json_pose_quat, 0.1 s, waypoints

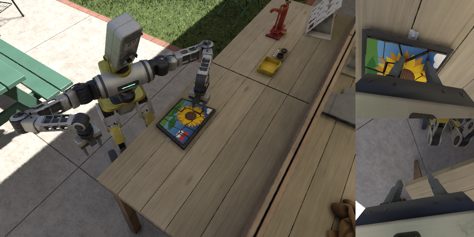R 301 -280 109, 0 0 -100, -27 96 0, 65. L 277 337 45, 0 0 -100, 82 57 0, 51. Base. Camera 1096 -257 1173, -55 31 -78, 49 87 0
{"right": {"position": [0.301, -0.280, 0.109], "rotation": [0.001, -0.134, 0.991, -0.001], "gripper": 0.065}, "left": {"position": [0.277, 0.337, 0.045], "rotation": [0.001, -0.461, -0.887, 0.000], "gripper": 0.051}, "base": [0.000, 0.000, 0.000]}

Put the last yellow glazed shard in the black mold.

{"right": {"position": [0.300, -0.281, 0.109], "rotation": [0.000, -0.129, 0.992, 0.002]}, "left": {"position": [0.277, 0.337, 0.043], "rotation": [0.000, -0.466, -0.885, 0.000], "gripper": 0.042}}
